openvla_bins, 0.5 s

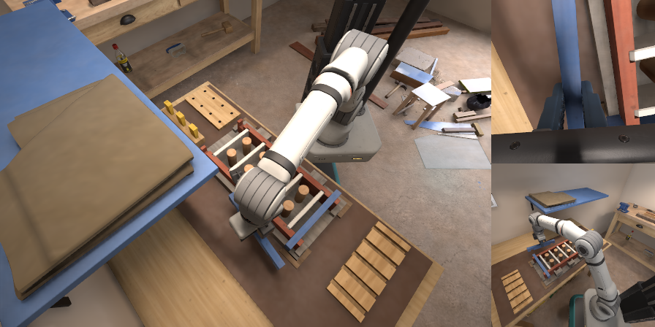R 22 162 569, 0 50 86, 82 -49 29, 17. Base. Camera 683, -1 -49 -87

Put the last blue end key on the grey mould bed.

111 66 133 129 161 187 0 128 128 128
